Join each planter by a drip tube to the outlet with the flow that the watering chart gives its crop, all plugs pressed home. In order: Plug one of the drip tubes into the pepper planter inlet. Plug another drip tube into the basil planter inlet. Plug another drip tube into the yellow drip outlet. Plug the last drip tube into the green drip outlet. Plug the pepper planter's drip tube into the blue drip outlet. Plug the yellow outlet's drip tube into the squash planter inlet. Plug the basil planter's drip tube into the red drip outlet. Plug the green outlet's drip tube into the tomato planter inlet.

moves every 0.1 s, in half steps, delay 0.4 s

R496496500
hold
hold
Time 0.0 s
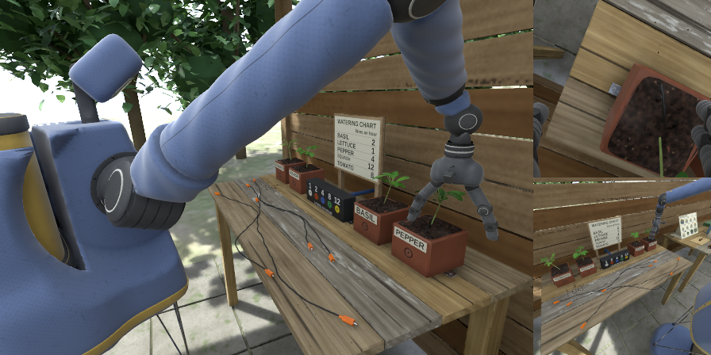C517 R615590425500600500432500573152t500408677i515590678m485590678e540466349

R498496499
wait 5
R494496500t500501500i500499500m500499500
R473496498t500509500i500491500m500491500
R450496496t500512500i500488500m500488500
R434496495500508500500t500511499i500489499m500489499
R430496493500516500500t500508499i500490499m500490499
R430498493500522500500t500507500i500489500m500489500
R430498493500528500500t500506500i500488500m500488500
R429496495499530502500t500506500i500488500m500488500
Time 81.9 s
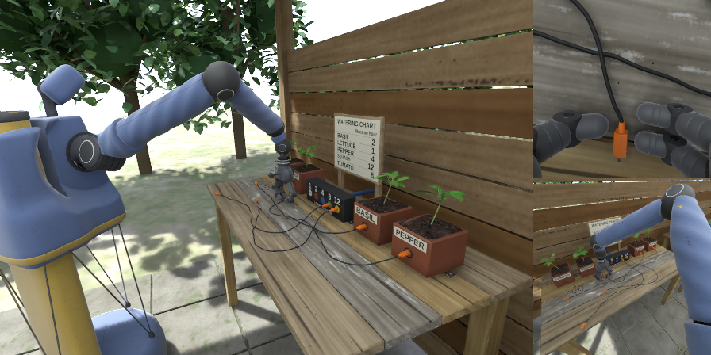C517 R515629579500600500454500589025t500475659i515523660m485523660e463489495

Rt500505500i500495500
R498496499m500496500
R496498499t500503501i500495501m500496501
Ri500495500m500496500
Rt500502500i500495500m500495500
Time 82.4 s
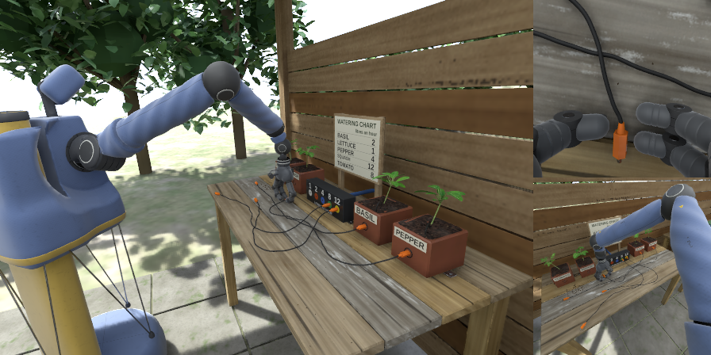C517 R515629579500600501454500589022t500477658i515521660m485522660e463490495

Rt500503500i500495500m500495500
Rt500504500i500495500m500495500
R498498499i500495500m500495500
Rt500499500i500495500m500501500
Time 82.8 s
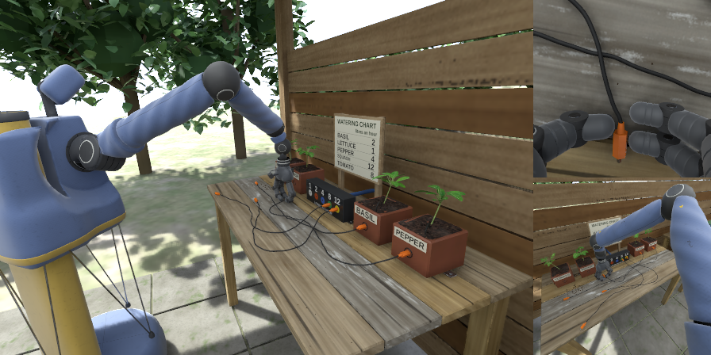C517 R514629579500600501454499589011t500482658i515515660m485516660e463490495

Rt500502499i500499499m500498499
Rt500508495i500495496m500493496
Rt500514492i500491494m500488494
Rt500514492i500491494m500487493
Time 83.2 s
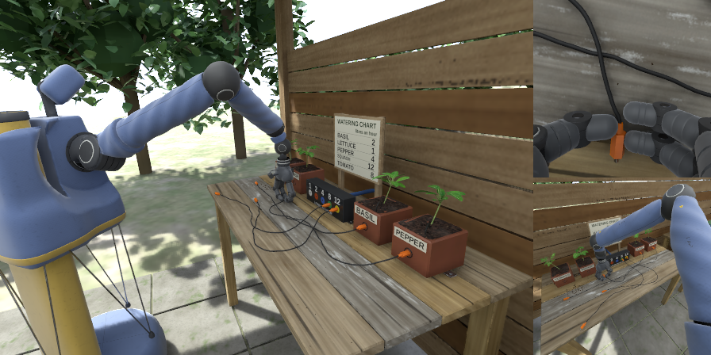C517 R515629579500600501454499589004t500484658i515510660m485513660e463490495

Ri500493497m500487494
Rt500509496i500495499m500489496
Rt500505498i500498500m500492498
R496492499t500506497i500497499m500491497
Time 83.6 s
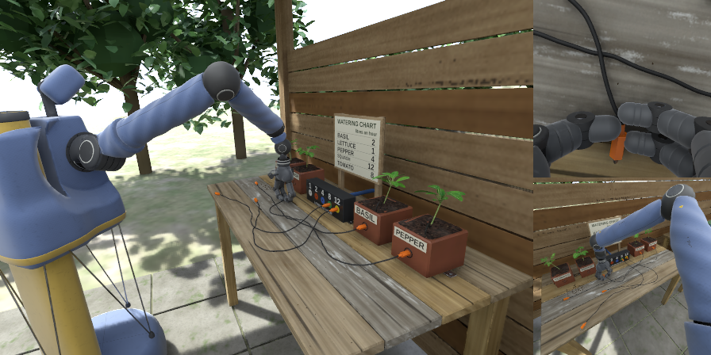C517 R515629579500600501454499589000t500488656i515505657m485512659e463490495

R496486499t500508496i500496498m500489496
R498480499m500490495
R498474499t500506497i500497499m500491496
R498468499t500507497
